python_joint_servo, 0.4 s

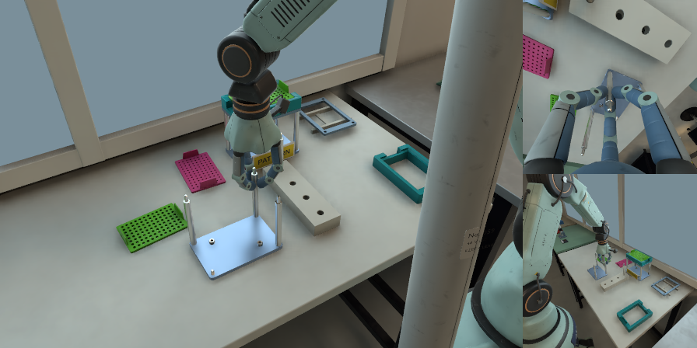R joints -42 20 112 -8 42 -141, 323 299 102, 0 0 -100, -99 -16 0, 6, tips 0 -12 146, 9 6 146, -8 6 145. Torso joints 272. Base. Camera -291 432 634, 75 -18 -64, -25 -97 -2
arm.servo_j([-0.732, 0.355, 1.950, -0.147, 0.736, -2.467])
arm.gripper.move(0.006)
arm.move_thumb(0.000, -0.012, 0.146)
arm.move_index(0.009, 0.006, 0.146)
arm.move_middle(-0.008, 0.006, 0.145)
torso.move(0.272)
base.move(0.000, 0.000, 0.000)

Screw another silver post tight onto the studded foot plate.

arm.servo_j([-0.734, 0.354, 1.952, -0.150, 0.733, -1.536])
arm.gripper.move(0.000)
arm.move_thumb(0.000, -0.002, 0.140)
arm.move_index(-0.003, -0.002, 0.138)
arm.move_middle(0.005, -0.003, 0.137)
